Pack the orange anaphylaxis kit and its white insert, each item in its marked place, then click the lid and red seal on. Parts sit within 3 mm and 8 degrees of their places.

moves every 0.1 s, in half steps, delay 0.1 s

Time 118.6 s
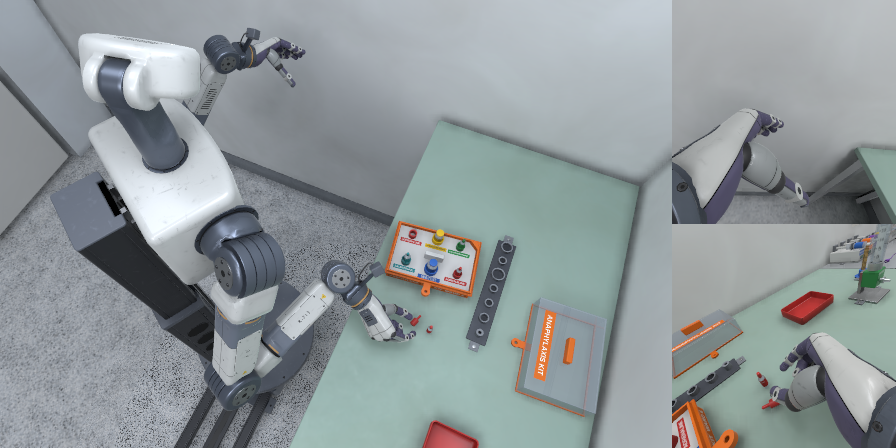C563 R539776324576564508511500401014t515526625i515567625m507544574r490540566l479539559e439759291 L466733495573567488483500401096t515512623i521394624m504394625r487393622l472396602e378763448

hold
hold
hold
hold
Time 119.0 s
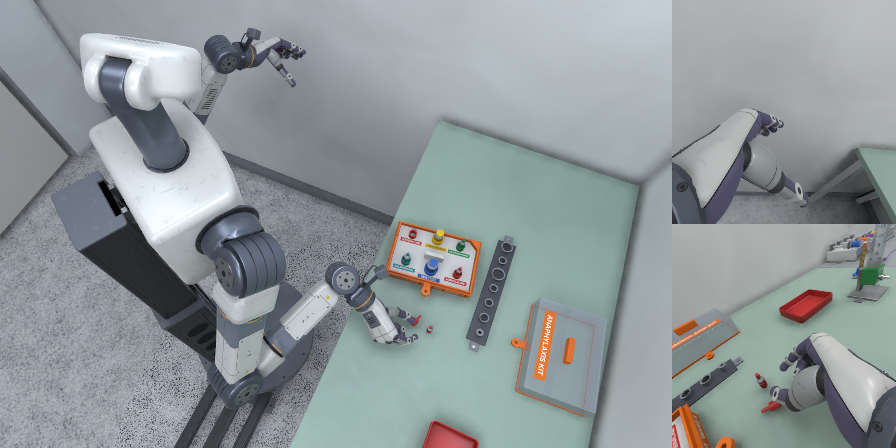C563 R540777324576565508510500401014t515526625i515567625m507544574r490540566l479539559e439759291 L467733495573567488483500401096t515512623i521394624m504394625r487393622l472396602e378763448

hold
hold
R502502502
hold
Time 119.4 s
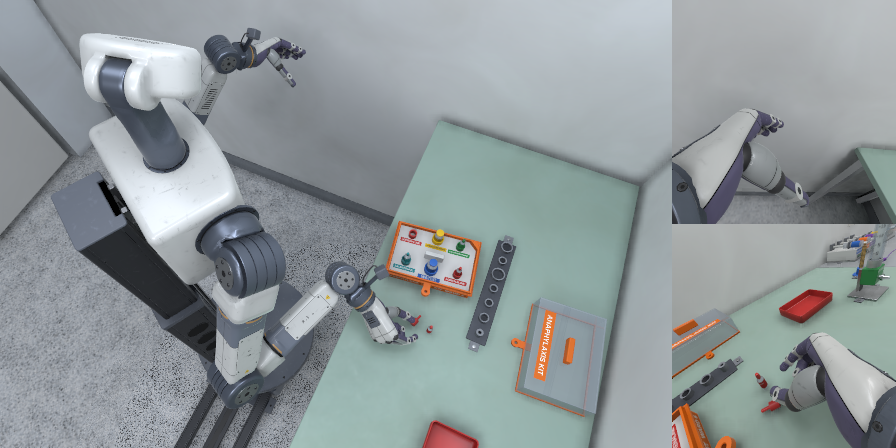C563 R540777324576565508510500401014t515526625i515567625m507544574r490540566l479539559e440759292 L467733495573567488483500401096t515512623i521394624m504394625r487393622l472396602e378763448

R500500500
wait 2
R522512501500500498500
R542524503
R548528505
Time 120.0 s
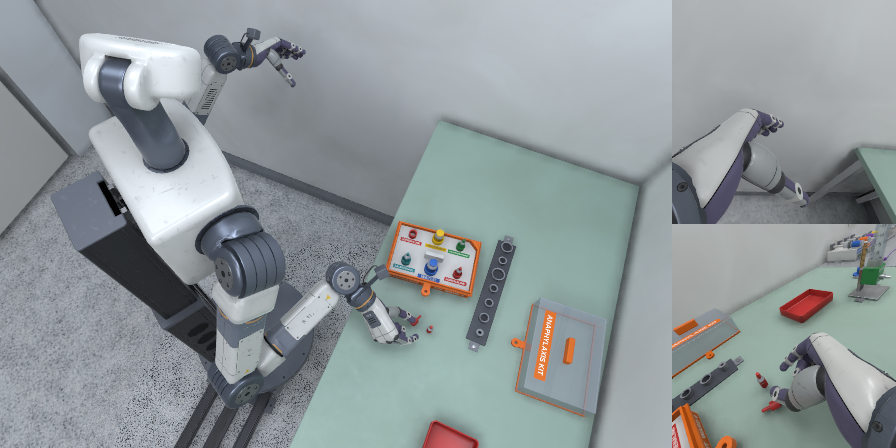C563 R543779324576564508510500401014t515526625i515567625m507544574r490540566l479539559e442760293 L466733495573567488483500401096t515512623i521394624m504394625r487393622l472396602e378763448

R540522504
R530514504e526506506
R518510501t500507500i500495500e520504501
R510506501e510502501
